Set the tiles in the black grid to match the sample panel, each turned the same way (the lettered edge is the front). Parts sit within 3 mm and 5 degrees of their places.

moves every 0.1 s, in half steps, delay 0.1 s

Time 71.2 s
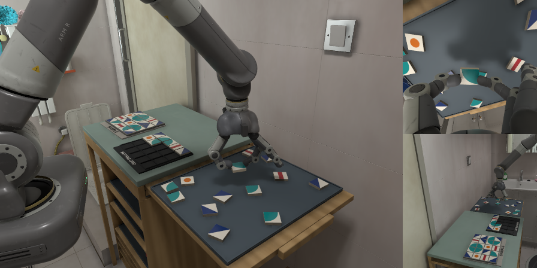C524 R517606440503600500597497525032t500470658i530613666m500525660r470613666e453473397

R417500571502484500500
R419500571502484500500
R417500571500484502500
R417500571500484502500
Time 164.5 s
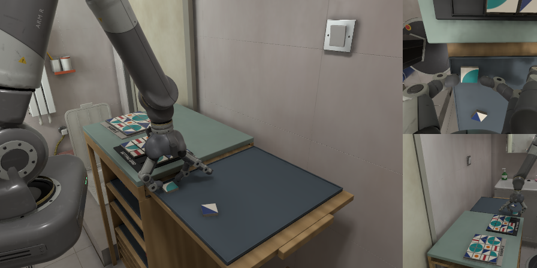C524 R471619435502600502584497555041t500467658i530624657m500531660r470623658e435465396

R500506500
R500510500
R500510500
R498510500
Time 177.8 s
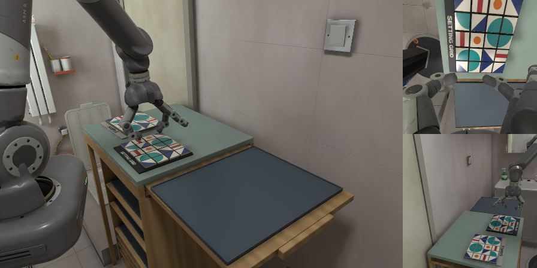C524 R454588470504600503581495559053t500461662i530624658m500537665r470620661e421462393

R518442547i500501499r500504496
R515456541t500499501r500503497
R512470528r500503497
R506482518r500505496
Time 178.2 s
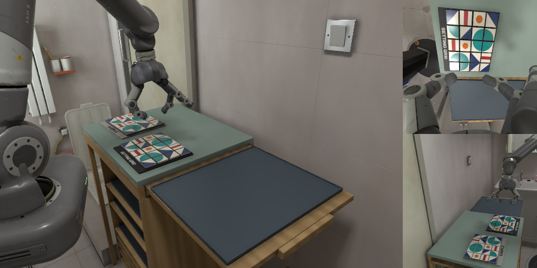C524 R458578479504600503581495559054t500460663i530625657m500537665r470621660e423462396

R503490507
Rr500503497
R500500500
hold
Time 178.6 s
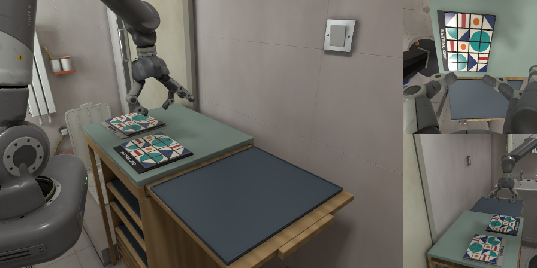C524 R458576480504600503581495559054t500460663i530625657m500537665r470625657e423463396

hold
hold
hold
hold
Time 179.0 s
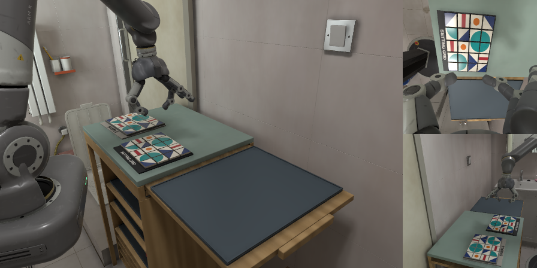C524 R458577480504600503581495559054t500460663i530625657m500537665r470625656e423463396

hold
hold
hold
hold
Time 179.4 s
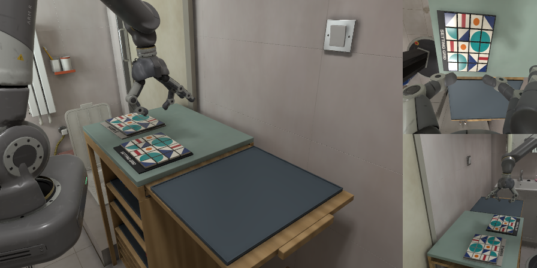C524 R458577480504600503581495559054t500460663i530625657m500537665r470625656e423463396

done
